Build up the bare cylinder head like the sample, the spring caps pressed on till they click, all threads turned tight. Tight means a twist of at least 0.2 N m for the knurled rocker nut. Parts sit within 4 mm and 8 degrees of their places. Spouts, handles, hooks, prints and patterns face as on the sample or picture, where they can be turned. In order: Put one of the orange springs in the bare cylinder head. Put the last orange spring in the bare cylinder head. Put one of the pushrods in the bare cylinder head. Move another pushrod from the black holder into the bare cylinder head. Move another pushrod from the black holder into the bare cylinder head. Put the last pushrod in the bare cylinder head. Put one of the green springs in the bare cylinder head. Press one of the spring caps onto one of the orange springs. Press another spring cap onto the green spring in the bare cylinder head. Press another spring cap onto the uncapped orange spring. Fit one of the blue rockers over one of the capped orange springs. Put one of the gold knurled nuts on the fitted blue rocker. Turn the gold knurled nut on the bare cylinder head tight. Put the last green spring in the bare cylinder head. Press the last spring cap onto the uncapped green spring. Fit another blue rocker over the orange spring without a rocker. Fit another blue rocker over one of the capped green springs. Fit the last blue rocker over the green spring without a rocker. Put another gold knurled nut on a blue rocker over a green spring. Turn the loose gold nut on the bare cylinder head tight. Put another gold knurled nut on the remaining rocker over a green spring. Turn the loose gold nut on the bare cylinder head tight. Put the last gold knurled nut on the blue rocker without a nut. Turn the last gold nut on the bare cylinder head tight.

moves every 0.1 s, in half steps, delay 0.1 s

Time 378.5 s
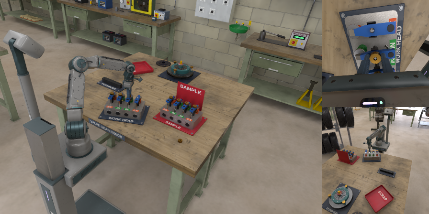C533 R457736635500600500472500404029e387657586

R502500500500602500500e475530529
R502500500500598498500
R500500500500582498500
R500500500500568498500
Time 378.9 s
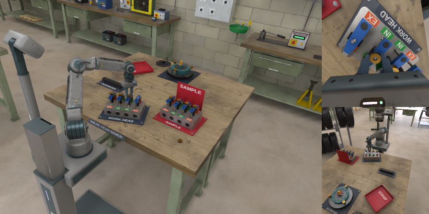C533 R457736635500600500415500448029e382663592

R502500500500562498500
R502500500500560498500e487522519
R500500500500490500500
hold
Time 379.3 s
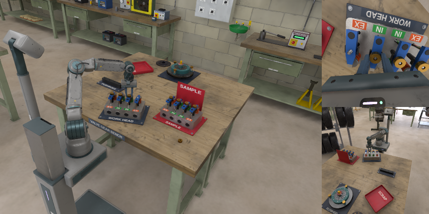C533 R457736635500600500403500477030e379667595

hold
hold
hold
R500500498500502500490
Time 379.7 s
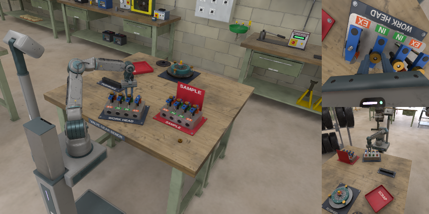C533 R457736635500600500404500471029e380666594

R500500500500508500500
R500500500500514500500
R500500500500520500500
R500500500500516500500
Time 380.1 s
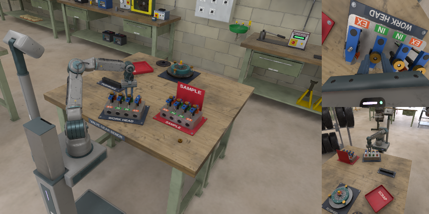C533 R457736635500600500403500476028e380666594

hold
hold
R500500498500504500511
hold
hold
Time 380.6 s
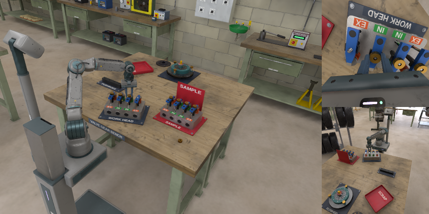C533 R457736635500600500402500479037e379667595

hold
R500492500
R500476500
R506468497
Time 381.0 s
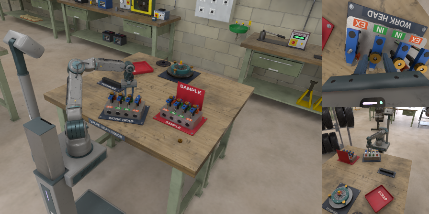C533 R457736635500600500402500481039e379667595

R514474489500496500500
R532482476500486500504
R555490455500476502500
R570496440500470502500e551486488
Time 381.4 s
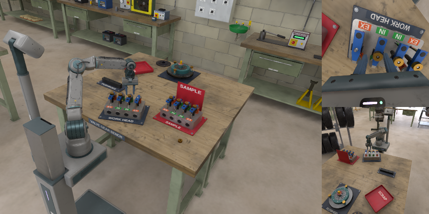C533 R462730631500600500403500474043e385663592

R579504434500466500500e557490489
R581510434500466500500e563490488
R581512434500466500500e565492490
R583512431500464500500e567496489
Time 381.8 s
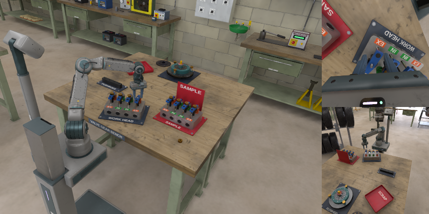C533 R477731619500600500411500454043e395661590

R581516434500464500500
R579518434500466500500
R581520434500466500500
R581520434500466500500
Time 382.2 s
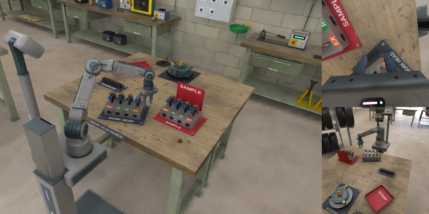C533 R495734604499600500427499432043e410661587

R579524434500466500500e573518486
R579524434502466500500e574522484
R580526436502466500500
R579528434500466500500
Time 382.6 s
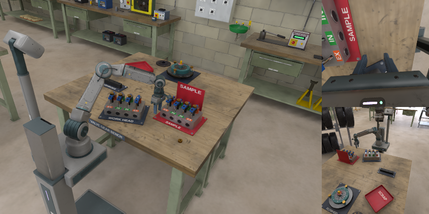C533 R513739590499600500447500415043e427665584

R579530434500466500500
R578534437500468500500
R578536437500468498500
R576540439502468498500e571544466
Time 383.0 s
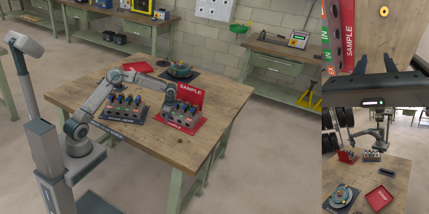C533 R530746575499600500470499405043e445671577

R572546440502468500500e573550464
R565552445500472500500
R557554455500476498500
R537548469500484498500
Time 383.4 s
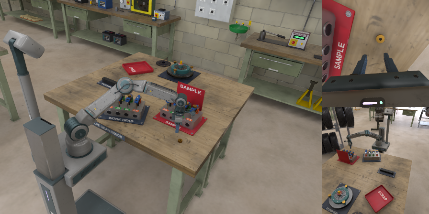C533 R546756562499600500493500400043e460682569

R519538484500492500500
R507524495
hold
hold
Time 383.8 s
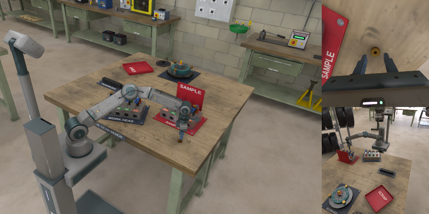C533 R552764558499600500501500400043e467688565

hold
hold
R500510500
R500522500
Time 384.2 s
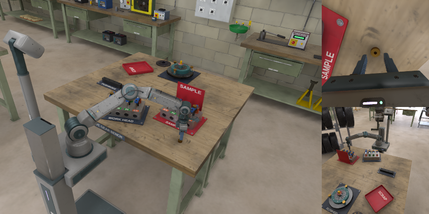C533 R552764558500600500501500400043e466688565

R500534498
R500538498
R500530498
R500520500
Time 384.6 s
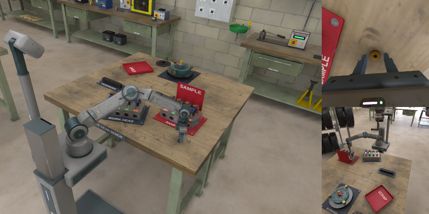C533 R552771558499600500501500400043e467690566

hold
hold
hold
R500500500
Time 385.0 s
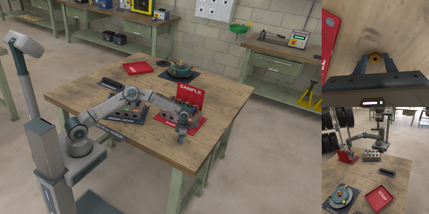C533 R552773558500600500501500400043e468691566

R500500500500498500474
hold
hold
hold
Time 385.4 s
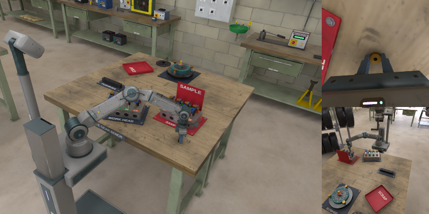C533 R552774558500600500502500400028e468691566

R500496500
R498482500
R496464503
R486444513500494500500e476472511
R473432528500486500500
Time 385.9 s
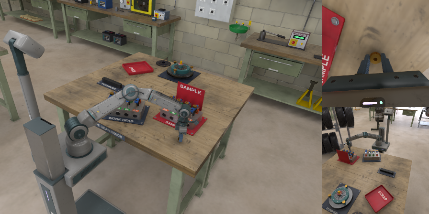C533 R551766559500600500504500400028e466688567

R456430545500476500500
R443434553500470500500
R436442559500468500500
R433448564500466502500
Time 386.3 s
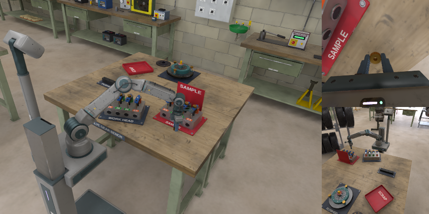C533 R539752570501600500524500403028e453675571

R431452566500464502500
R431456568500464500500e434456518
R429460568500464500500
R427462569498464502500
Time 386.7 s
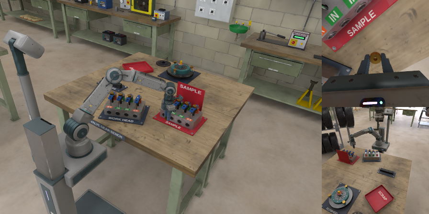C533 R526743583501600500547500412028e442666574

R429464568500464502500
R429468568500464502500
R428470571500462500500
R426470571500462500500
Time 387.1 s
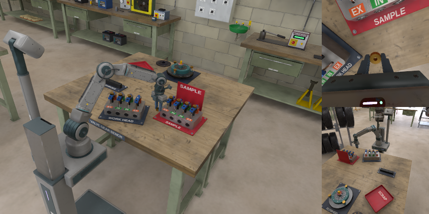C533 R510736597500600500569500428028e429658575

R426472571500462500500e449480501
R428474571500462502500e454486505
R426478571500462502500
R426480571500462500500
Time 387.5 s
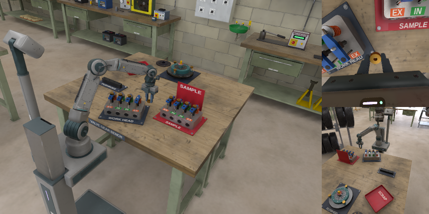C533 R493730613500600500587500451028e418654575

R428484571500462500500
R431490568500464500500
R445500553500472500500
R460508538500480502500
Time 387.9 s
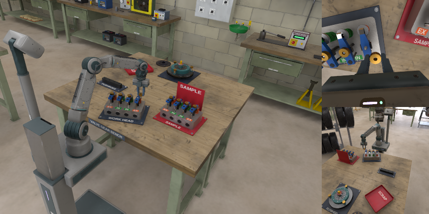C533 R478727628501600499597499477028e410652575

R479514520500488502500
R493518507
R498512502
hold
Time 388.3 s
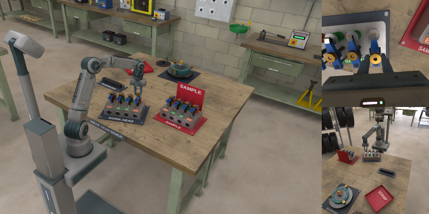C533 R474730632500600500599500484028e409652576

R500500500
hold
R500502498
R500506498
R500512500
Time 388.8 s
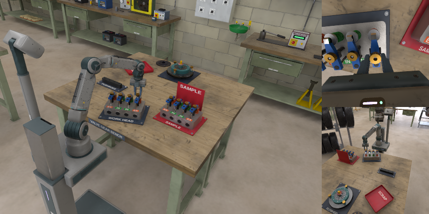C533 R473731632500600500599500484028e409652576

R500518500
R500520500
R500514498
hold
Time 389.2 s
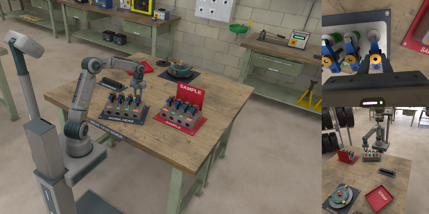C533 R474735632500600500599500484028e409653577

hold
R500500500500500500500
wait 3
R500500498500524500507
R500500498500554500500
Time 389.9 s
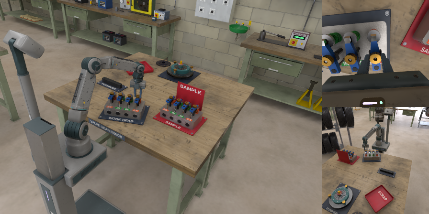C533 R474735632500600500599500484028e409653577

R500500498500578500500
R500500498500594498500
R500500498500600498500
R500500498500600498500e478512523
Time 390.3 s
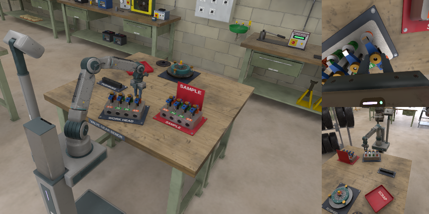C533 R474735632500600500576500435029e407654579

R500500498500602498500
R500500498500602498500
R500500498498600498500
R500500498498600500500e479520528
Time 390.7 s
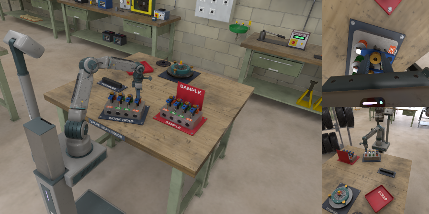C533 R474735632500600500510500401029e403656584

R500500498500602500500
R500500498498602498500
R500500498498602498500
R500500500500602498500
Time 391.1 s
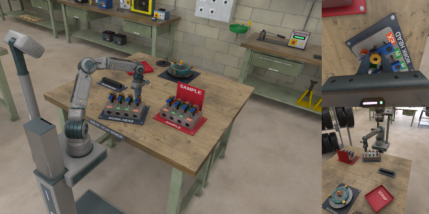C533 R474735632500600500431500428029e398662590

R500500500500602500500e481528528
R500500500500600498500
R500500500498600498500
R500500500500598498500
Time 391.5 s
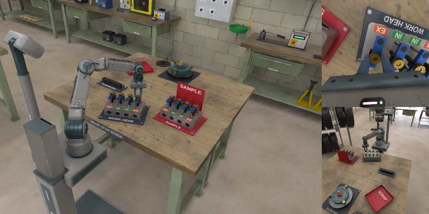C533 R473735632500600500401500486029e395666595

R502500500500584498500
R502500500500566498500
R502500500500538498500e492516514
hold
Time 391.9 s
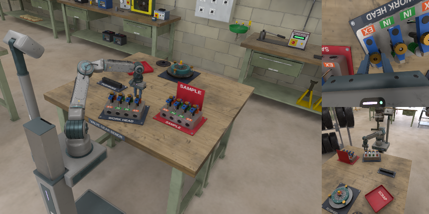C533 R473735632500600501412499548029e392670599

hold
R502498500500474500510
R502498500500444500500
R502498500500420500500
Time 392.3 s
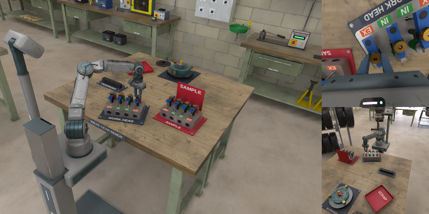C533 R473735632499600500411499546029e392671599

R500498500500404500500
R500498500500396500500e512476477
R500496500500396500500
R500498500500396500500
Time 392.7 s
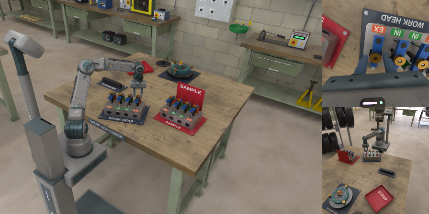C533 R474734632500600500405500470039e396664593

R500498498500394502500
R500500498500394502500e518480476
R500500500500396502500
R500500500500396500500
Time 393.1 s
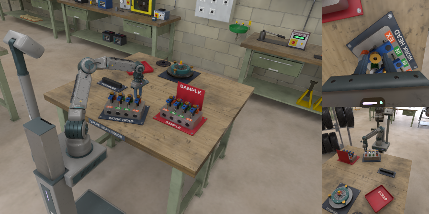C533 R474734632500600500446500416039e399660588

R500498500500394500500
R500498498500396502500
R500500500500396502500e517488481
R500500500500394502500
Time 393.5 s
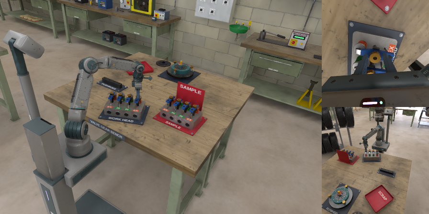C533 R474734632500600500522500403039e404656583

R498500502500394500500
R502498500500396500500
R500498498500396502500
R500500500500396502500
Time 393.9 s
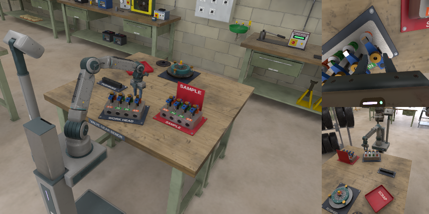C533 R474734632500600500585499448039e407653578

R500500500500396500500e514494487
R500500500500396500500
R500500500500394502500
R502500500500394502500
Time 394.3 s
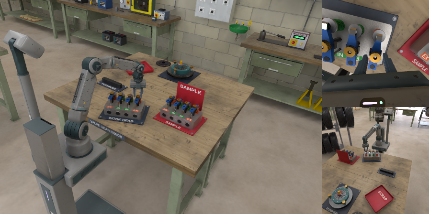C533 R473734632501600500597500524039e411652575

R502502500500396502500
R498502500500396500500e512496490
R498502500500398500500
R500500500500414502500
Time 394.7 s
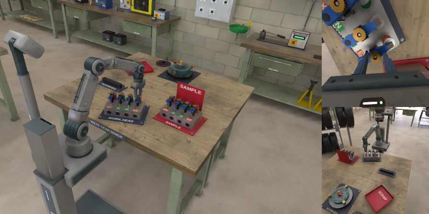C533 R474734632500600500551500586039e415651571

R502500500500438502487
R500500500502488500500
R498500500502540500500
R498500500500576500500
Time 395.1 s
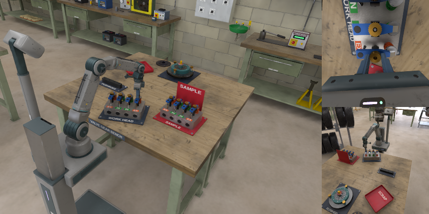C533 R474734632500600500511500599029e417650570

R498500500500596498496e481504518
R498500500500604498500
R498500500500606498500
R500500500500606500500
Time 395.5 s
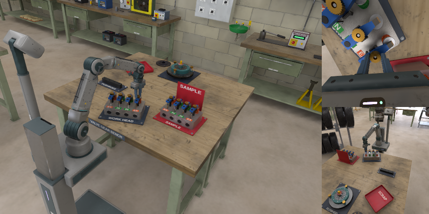C533 R474734632500600500570500571029e414651572

R500500500500604500500
R500500502500604498500e479508520
R500500502500606498500
R500500502500606498500
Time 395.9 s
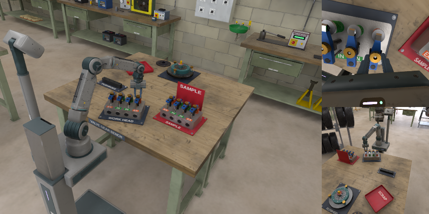C533 R474734632500600500600500500029e410652576

R502500502500604498500
R502500502500604498500
R502500502500606498500e476514525
R502500500499606496500
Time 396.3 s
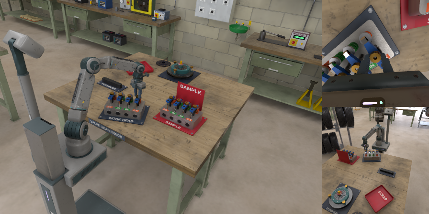C533 R473734632499600500570501429029e407654580

R502500500497604496500
R502500500498604498500
R504500499498606498500
R504500499498606498500e479522528
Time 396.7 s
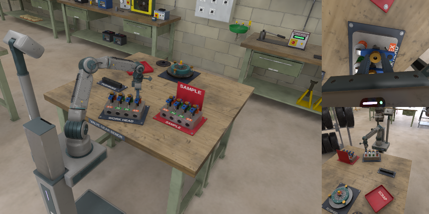C533 R473735632499600500498500400029e402657584

R504500497498604498500
R504500497498604498500
R502500498498606498500e479526530
R502500498498606498500
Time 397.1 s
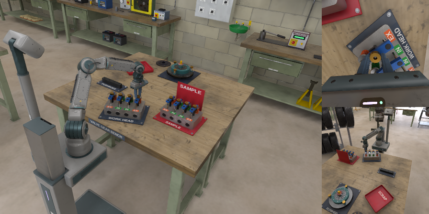C533 R473735632499600501428500431029e398661590

R502500498498604498500
R501500496500604498500
R501500496500606498500e483532530
R501500496498606498500
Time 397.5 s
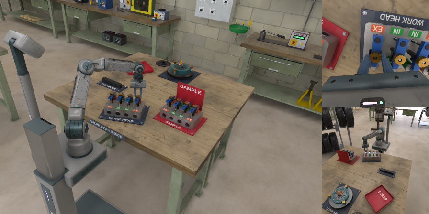C533 R473735632500600501400500503029e394667596

R501500496498602498500
R501498496498586498500
R499498496498566498500
R499498496500536498500
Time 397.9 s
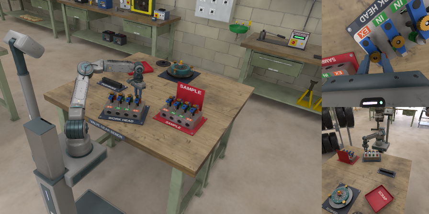C533 R474735632500600501428499570029e391673601

hold
R500498498498502500500
hold
hold
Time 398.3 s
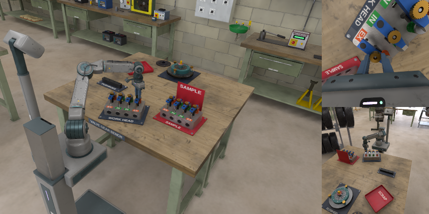C533 R474735632500600501441499581029e391674602

hold
hold
R500498498500474500510e500496498
R500498498500444500500
R499496496498420500500
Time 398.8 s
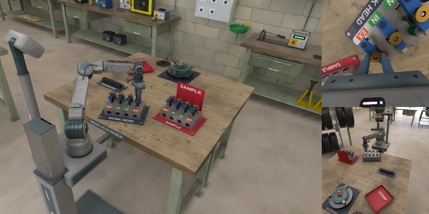C533 R474735632500600501431499572029e391674602

R499496496498404500500
R499496496500398500500e514472475
R500496498500396502500
R500500502500394502500
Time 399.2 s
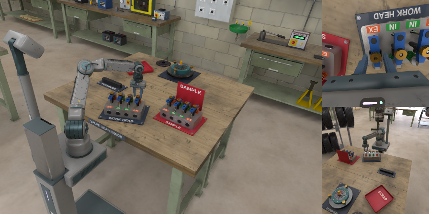C533 R473734632500600500400500509039e393668597

R500498502500394502500
R500498498500396500500e514478477
R500500500500396500500
R500502500500396502500
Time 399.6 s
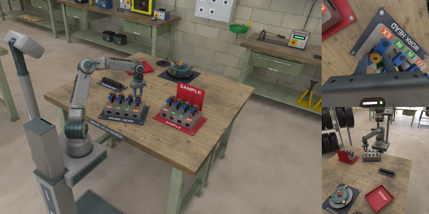C533 R474734632500600500424500435039e397662591

R502500500500396502500
R500498498500396502500e516482479
R498498500500396500500
R498502500500396500500
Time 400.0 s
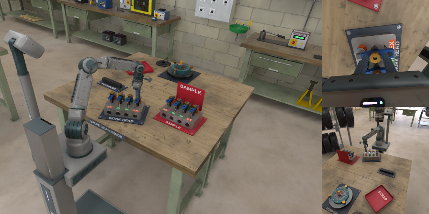C533 R474734632500600500493500400039e401658586

R502500500500396502500
R502500500500396502500
R500500500500396502500e515490481
R498500500500396502500
